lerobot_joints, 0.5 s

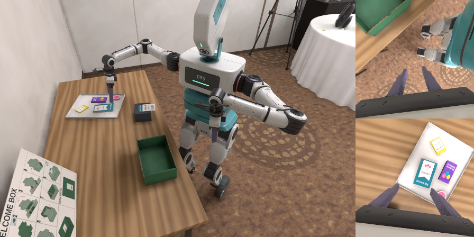R joints 90 110 -91 104 85 -82 30, 286 -617 132, 12 -10 -99, -58 -81 1, 108. L joints 96 50 -82 130 111 -98 12, 285 175 201, -17 0 -98, -93 -34 16, 50. Torso joints 348. Base. Camera 1016 448 953, -63 -43 -65, -56 83 0
{"right_j1.pos": 89.6, "right_j2.pos": 110.5, "right_j3.pos": -90.5, "right_j4.pos": 104.4, "right_j5.pos": 84.8, "right_j6.pos": -81.8, "right_j7.pos": 29.9, "right_grip.pos": 85, "left_j1.pos": 95.8, "left_j2.pos": 49.8, "left_j3.pos": -82.4, "left_j4.pos": 129.9, "left_j5.pos": 110.7, "left_j6.pos": -98.3, "left_j7.pos": 12.3, "left_grip.pos": 39, "t1.pos": 347.8, "forward.pos": 0.0, "left.pos": 0.0, "turn_left.pos": 0.0}

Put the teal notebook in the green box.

{"right_j1.pos": 89.4, "right_j2.pos": 108.3, "right_j3.pos": -101.7, "right_j4.pos": 92.3, "right_j5.pos": 83.4, "right_j6.pos": -67.3, "right_j7.pos": 31.1, "right_grip.pos": 85, "left_j1.pos": 94.6, "left_j2.pos": 49.8, "left_j3.pos": -81.9, "left_j4.pos": 130.1, "left_j5.pos": 109.8, "left_j6.pos": -98.4, "left_j7.pos": 12.4, "left_grip.pos": 39, "t1.pos": 352.0, "forward.pos": -0.2, "left.pos": 0.0, "turn_left.pos": 0.0}
